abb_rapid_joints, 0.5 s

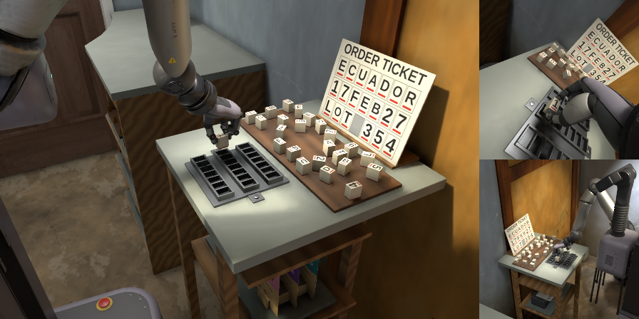R joints 139 11 20 135 20 33 -22, 414 -37 856, -1 18 -98, 99 11 0, 11, tips 11 22 104, 13 54 105, 5 37 56, -8 35 49. Torso joints 730. Base. Camera 210 -701 1261, 28 78 -55, 93 -36 -2
MoveAbsJ [138.7,11.4,20.4,135.1,19.7,32.7,-22.2], vmax, fine, tool0;
g_MoveTo 11.4;
Set_thumb [11.5,21.6,104.2];
Set_index [12.8,54.1,105.2];
Set_middle [5.3,37.1,56.1];
Set_ring [-8.2,34.8,49.5];
Set_torso [730.2];
Set_base [0.0,0.0,0.0];

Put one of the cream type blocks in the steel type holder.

MoveAbsJ [135.0,11.7,20.4,134.1,17.7,35.0,-21.7], vmax, fine, tool0;
g_MoveTo 0.0;
Set_thumb [13.5,27.6,103.2];
Set_index [13.8,49.1,104.2];
Set_middle [5.2,37.1,56.8];
Set_ring [-8.2,34.4,50.2];
Set_base [-0.1,0.1,0.0];
